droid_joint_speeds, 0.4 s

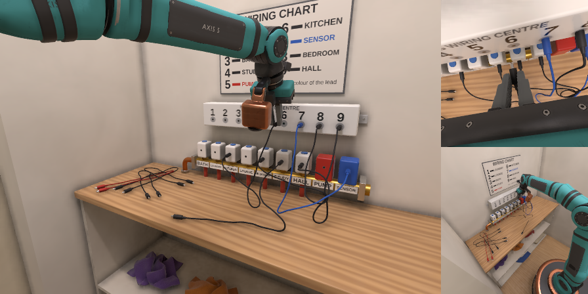R joints 25 10 84 11 60 156, 798 -305 261, 46 -3 -89, -8 -100 0, 11. Camera 80 -456 366, 88 41 -25, 42 -91 -2

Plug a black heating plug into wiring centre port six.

[0.00, 0.02, -0.02, 0.00, 0.00, 0.01, 1.00]
